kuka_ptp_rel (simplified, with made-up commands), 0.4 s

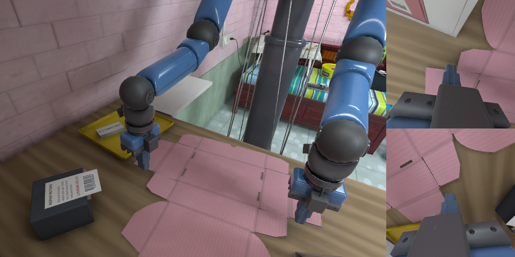R joints 8 33 52 -1 -85 -83, 617 -299 850, 0 -2 -100, 96 -26 0, 0. L joints -11 35 50 -1 -85 11, 618 118 849, 0 2 -100, 0 -100 -2, 0. Torso joints 755. Base. Camera 992 -31 1300, -77 -26 -58, -35 93 5

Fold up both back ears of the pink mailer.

R: PTP_REL {A1 0.02, A2 -0.25, A3 0.85, A4 -0.01, A5 -0.57, A6 -0.03}
L: PTP_REL {A1 0.03, A2 -0.19, A3 0.81, A4 0.01, A5 -0.59, A6 -0.04}
L: GRIP(0.4)
SET_torso({t1 -12.0})
